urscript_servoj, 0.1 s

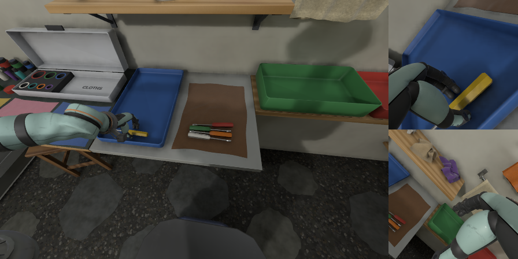R joints 170 62 -77 89 -121 147 -170, 330 -94 545, 0 0 -100, 100 0 0, 81, tips 13 -10 103, 18 89 104, 3 90 105. L joints 47 94 -47 135 65 -68 88, 459 299 18, -3 0 -100, -100 3 3, 30, tips 13 -18 105, 18 -60 106, 4 -61 105. Torso joints 140. Base. Head 9 41. Camera 212 14 454, 54 11 -83, 14 -99 -4
servoj([2.9703, 1.0735, -1.3491, 1.5471, -2.1182, 2.5621, -2.9686]) # right
rq_move(0) # right
set_thumb([0.013, -0.010, 0.103]) # right
set_index([0.018, 0.089, 0.104]) # right
set_middle([0.003, 0.090, 0.105]) # right
servoj([0.8217, 1.6348, -0.8195, 2.3574, 1.1341, -1.1824, 1.5433]) # left
rq_move(161) # left
set_thumb([0.013, -0.018, 0.105]) # left
set_index([0.018, -0.060, 0.106]) # left
set_middle([0.004, -0.061, 0.105]) # left
set_torso([0.140])
set_base([0.000, 0.000, 0.0000])
set_head([0.1489, 0.7194])

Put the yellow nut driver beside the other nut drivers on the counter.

servoj([0.8213, 1.6346, -0.8198, 2.3581, 1.1342, -1.1834, 1.5438]) # left
rq_move(167) # left
set_thumb([0.013, -0.020, 0.105]) # left
set_index([0.018, -0.058, 0.106]) # left
set_middle([0.004, -0.059, 0.105]) # left
set_base([0.000, 0.000, -0.0001])
set_head([0.1471, 0.7196])
